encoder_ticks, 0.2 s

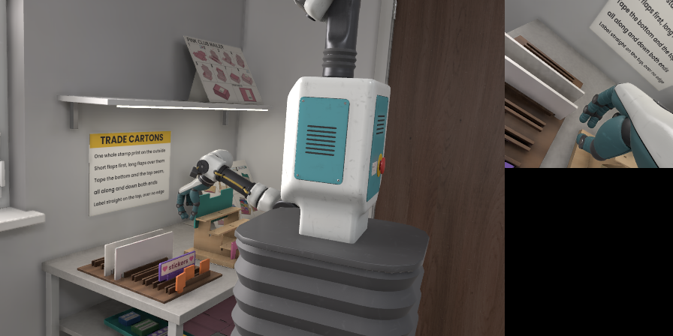R joints 25 23 88 18 -75 6, 559 -391 176, 0 0 -100, 99 -13 0, 14, tips 15 32 124, 24 61 125, 7 62 125, -10 40 66, -22 39 59. Torso joints 451. Base. Camera -242 906 575, 40 -90 -15, -91 -41 6
2328,2308,3044,2256,1190,2114,14,15,32,124,24,61,125,7,62,125,-10,40,66,-22,39,59,451,0,0,2048

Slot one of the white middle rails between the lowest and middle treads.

2384,2212,2975,2160,1204,2104,15,15,32,124,23,61,124,7,62,125,-10,40,66,-21,39,60,451,0,0,2048
